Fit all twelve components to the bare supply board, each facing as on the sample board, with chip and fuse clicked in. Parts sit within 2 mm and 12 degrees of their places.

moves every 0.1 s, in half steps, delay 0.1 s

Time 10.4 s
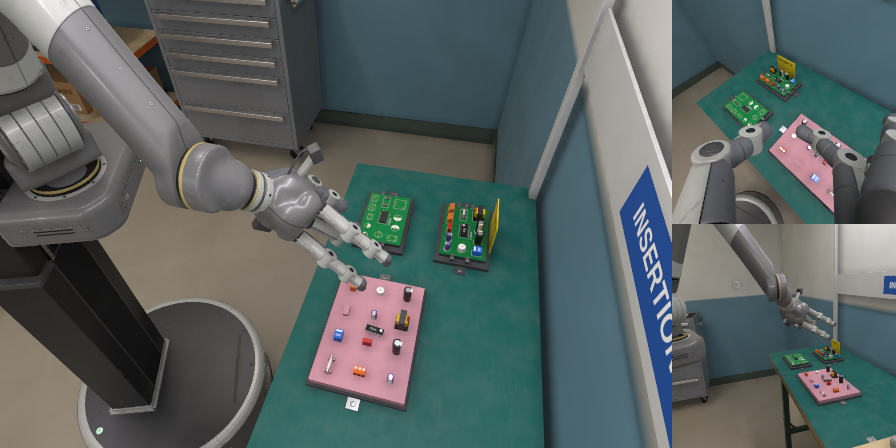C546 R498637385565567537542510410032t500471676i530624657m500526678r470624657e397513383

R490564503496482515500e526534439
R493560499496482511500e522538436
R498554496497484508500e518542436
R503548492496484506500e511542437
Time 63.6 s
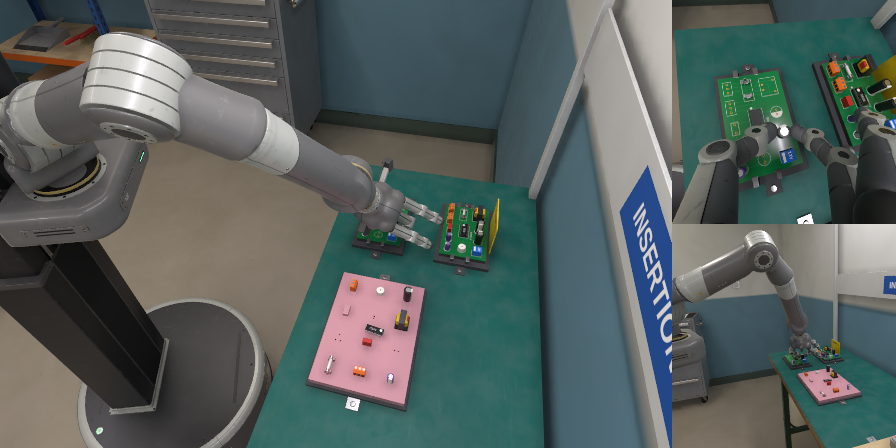C546 R527687432539581545584490446016t500479676i530599675m500519679r470595676e443561363

Rt500499500i500505497r500506498
Rt500499500i500514491r500515492
Ri500518488r500517490
Ri500515489r500516490
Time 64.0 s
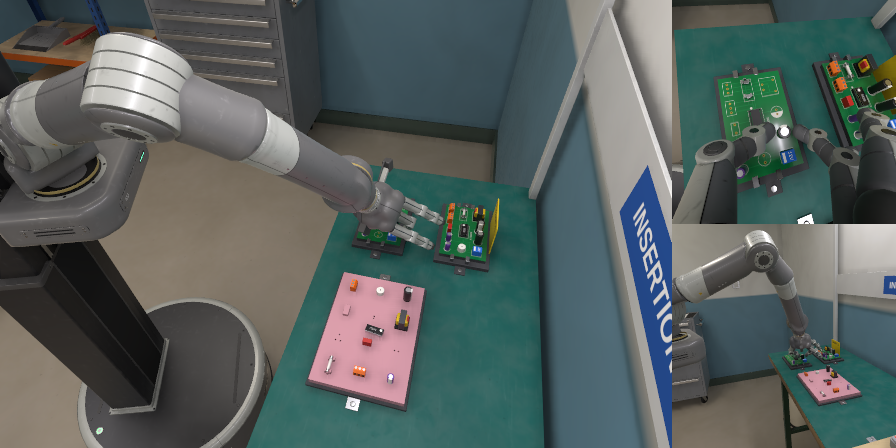C546 R527687432539581545584490446022t500476676i530604672m500522679r470601673e443561363

Ri500512491r500513491
Ri500508494r500510492
R500494500r500508493
R500486500i500502498
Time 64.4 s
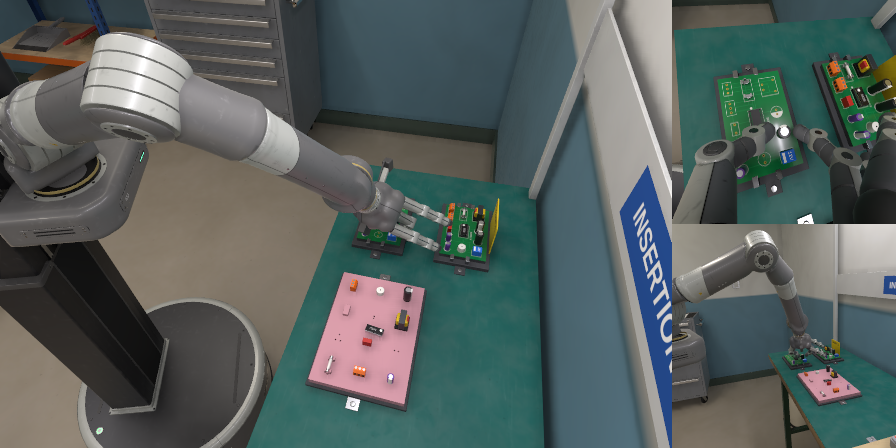C546 R527687432539581545584490446023t500476676i530623659m500522679r470619662e443561363

R500472500
R500460500r500502499
R500458500i500503497
R498468501
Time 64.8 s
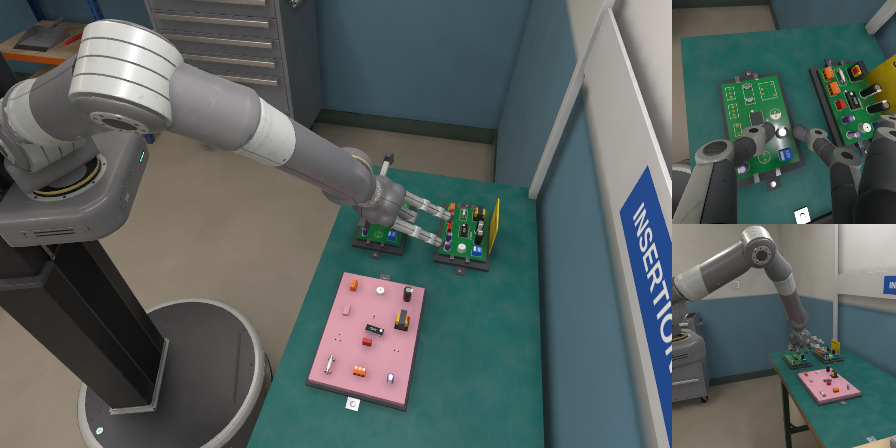C546 R527682432539581544584489446023t500476676i530622659m500522679r470624657e441557363

R500482500
Ri500504496
R500498500
hold
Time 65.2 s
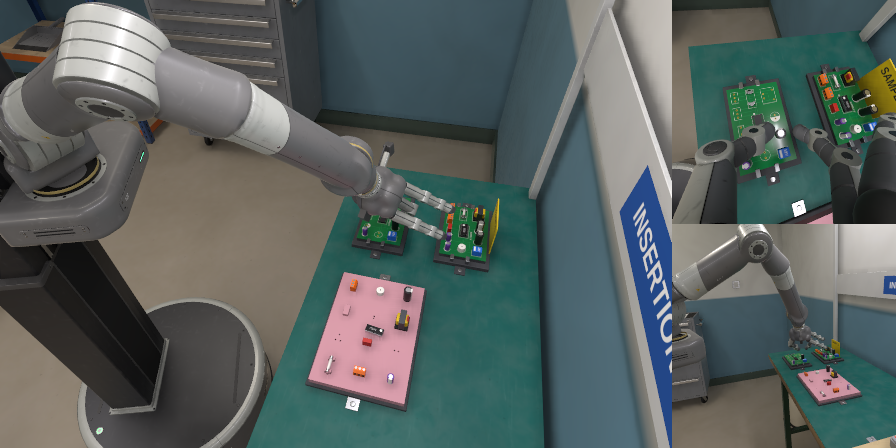C546 R527677432539581545584490446023t500476676i530622659m500522679r470625657e439553364

hold
Rt500496502m500504501
Rt500480506m500520504
Rt500455507m500544505
Rt500440500m500558500
